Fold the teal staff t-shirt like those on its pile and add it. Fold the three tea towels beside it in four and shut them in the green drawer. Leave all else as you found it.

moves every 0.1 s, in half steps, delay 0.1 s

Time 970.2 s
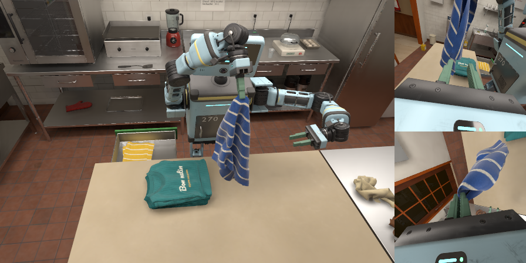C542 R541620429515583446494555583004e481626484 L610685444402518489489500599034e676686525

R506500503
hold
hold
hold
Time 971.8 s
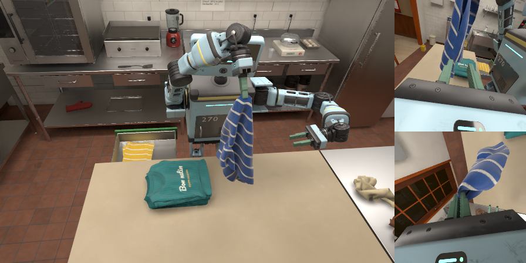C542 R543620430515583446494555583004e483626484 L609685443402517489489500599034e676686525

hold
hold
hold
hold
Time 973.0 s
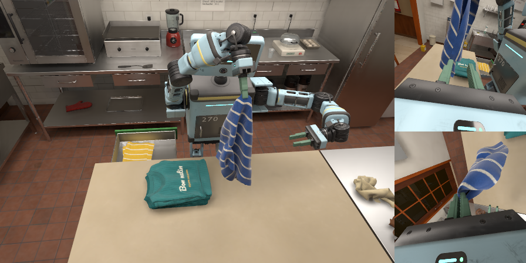C542 R543620430515583446494555583004e483626484 L610685443402517489489500599034e676686525

hold
hold
hold
hold
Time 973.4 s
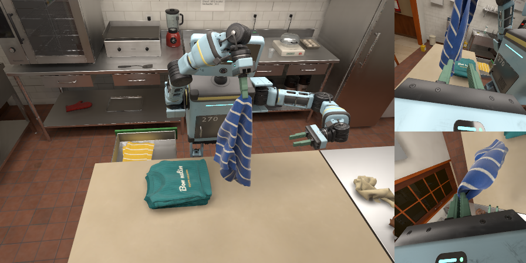C542 R543620430515583446494555583004e483626484 L610685443402517489489500599034e676686525

hold
hold
hold
hold
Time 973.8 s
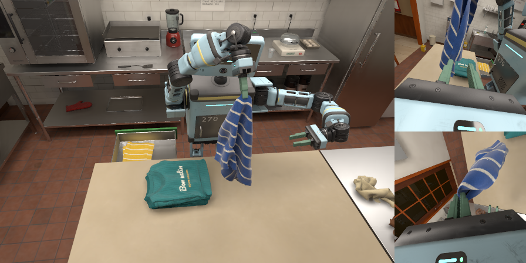C542 R543620430515583446494555583004e483626484 L610685443402517489489500599034e676686525

hold
hold
hold
hold
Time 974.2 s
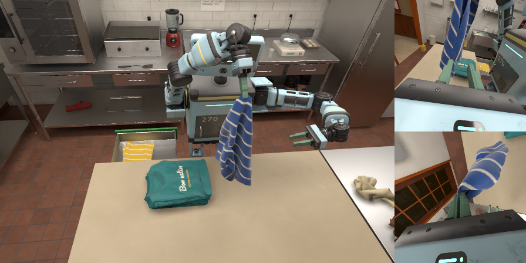C542 R543620430515583446494555583004e483626484 L610685443402517489489500599034e676686525

hold
hold
hold
hold
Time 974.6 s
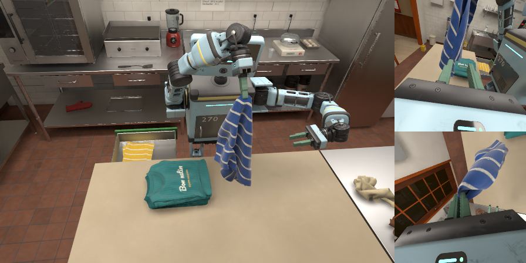C542 R543620430515583446494555583004e483626484 L610685443402517489489500599034e676686525

hold
hold
hold
hold
hold
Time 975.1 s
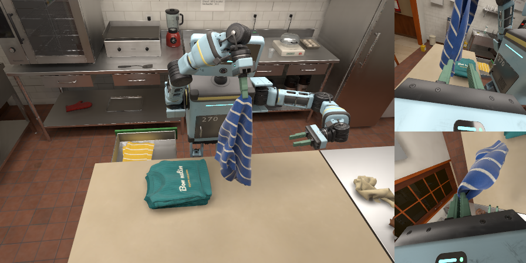C542 R543620430515583446494555583004e483626484 L610685443402517489489500599034e676686525

hold
hold
hold
hold
hold
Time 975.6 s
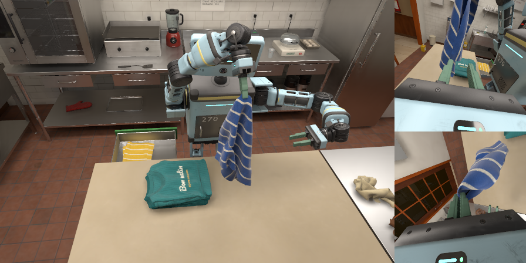C542 R543620430515583446494555583004e483626484 L610685443402517489489500599034e676686525

hold
hold
hold
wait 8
L494512500500500500503
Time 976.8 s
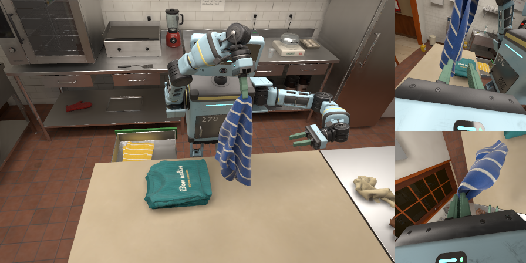C542 R543620430515583446494555583004e483626484 L610685443402517489489500599034e676686525

L489528500
L483544498
L477554495
L473558496501502499500
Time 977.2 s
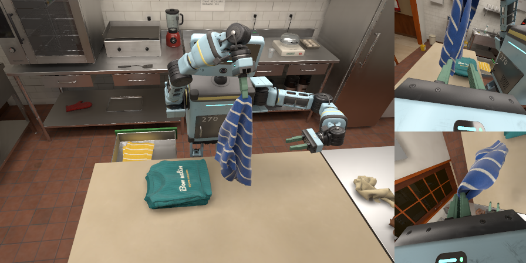C542 R543620430515583446494555583004e483626484 L607692443402517489489500599037e676688524

L473560496e498508493
L473560496e497508489
L476558496499500499500e497512489
L476558496
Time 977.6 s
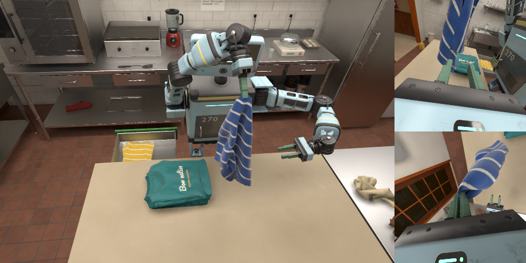C542 R543620430515583446494555583004e483626484 L600706442402518490490500599037e675691522

L473560496
L473560496501500499500
L476560496501500499503
L476560496
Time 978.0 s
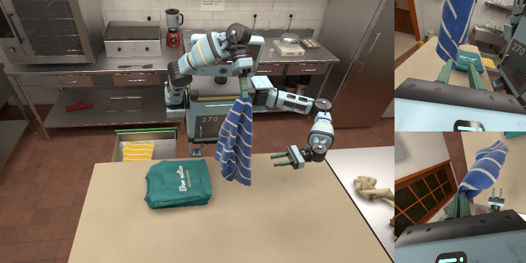C542 R543620430515583446494555583004e483626484 L595719442402519490490500599037e674695519

L476560496
L474558495500498497500e491514480
L474558495e490514479
L473558496e488522478
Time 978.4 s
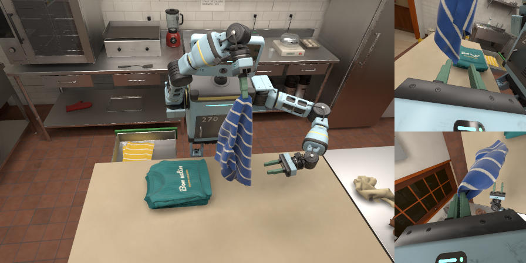C542 R543620430515583446494555583004e483626484 L589732441403520489489500599040e672699515

L474558498e487526479
L480546498e490520482
L487532496
L493520499
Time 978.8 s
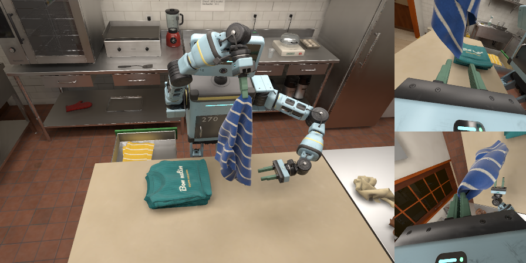C542 R543620430515583446494555583004e483626484 L584744440403520489489500599040e670703510

hold
hold
hold
hold
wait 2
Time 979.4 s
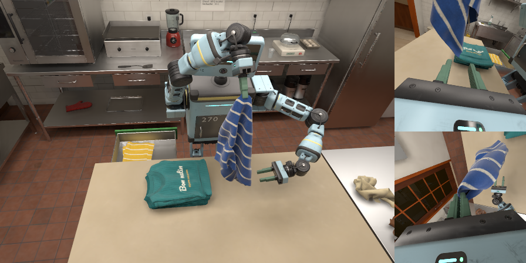C542 R543620430515583446494555583004e483626484 L584745440403520489489500599040e669705509

L500500503
L497502509500494500500
L492502514499486501500
L489502523499478501500
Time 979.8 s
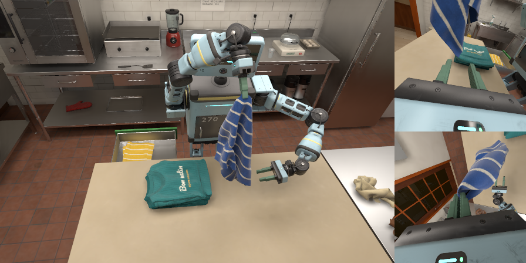C542 R543620430515583446494555583004e483626484 L583745441403520486486500599040e670705511

L487504529499472504503
L484504529499470504500
L484506526499470504500
L485504522499470504500
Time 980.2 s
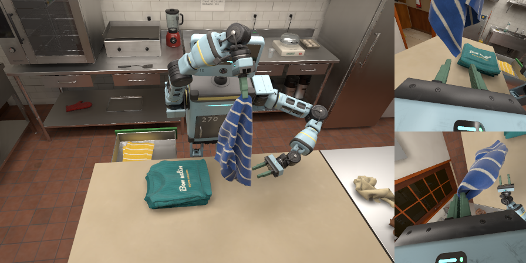C542 R543620430516583446494555583004e483626484 L580746447408518466465500594043e674707521

L488504519499472504500
L492502512499482501500
Le499518516
hold
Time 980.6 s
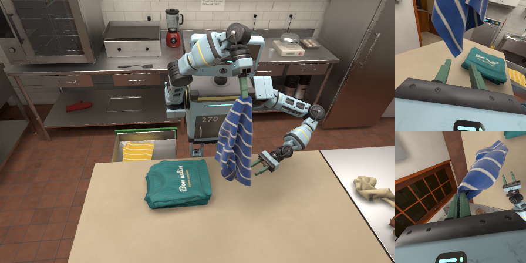C542 R543620430515583446494555583004e483626484 L578747450415516451450501587043e675712529

Le497516509
hold
L497502503499494501500e496524516
L492502506497482503500e491542530
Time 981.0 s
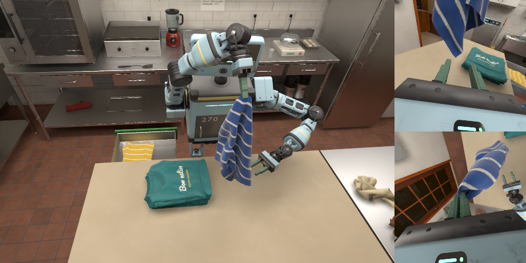C542 R543620430515583446494555583004e483626484 L578747450415516450450501586043e675715531

L487506507499472504500
L487504505497468503500
L489506500497468503500
L487506499497470503500
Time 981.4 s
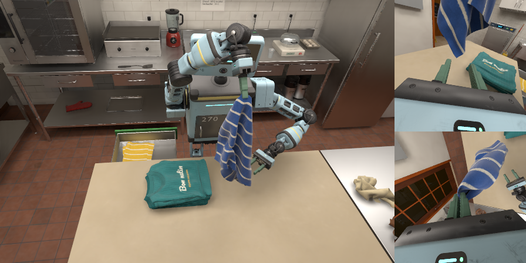C542 R543620430515583446494555583004e483626484 L575748452426513434433501574043e671727539

L484506496497470503500
L482504496496468502500
L479504496496468502500
L477504495496468504500
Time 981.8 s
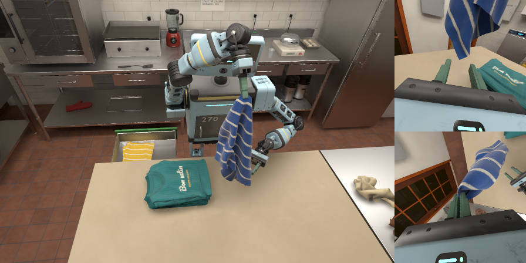C542 R543620430515583446494555583004e483626484 L571749451444510418418502557043e661744547

L476504494496468504500
L476506491496470502500
L473506491496470502500e386570527
L471506489497468503500
